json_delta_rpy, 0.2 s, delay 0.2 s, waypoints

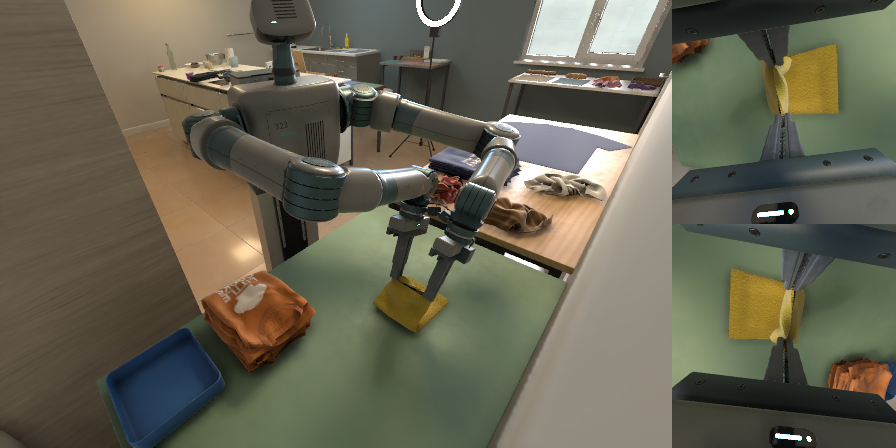R 477 92 97, 14 -33 -93, 21 -91 35, 4. L 580 116 97, 0 -35 -94, -21 92 -34, 4. Base. Camera 936 -346 699, -72 40 -57, 51 86 -4

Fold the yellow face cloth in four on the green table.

{"right": {"position": {"x": -3.3, "y": 13.3, "z": -4.9}, "rotation": {"roll": -0.1, "pitch": 0.0, "yaw": 0.0}, "grip": 0.00}, "left": {"position": {"x": -3.6, "y": 13.7, "z": -5.2}, "rotation": {"roll": 0.2, "pitch": -0.2, "yaw": 0.0}, "grip": 0.00}, "base": {"forward": 0.0, "left": -0.7, "turn_left": 0.0}}
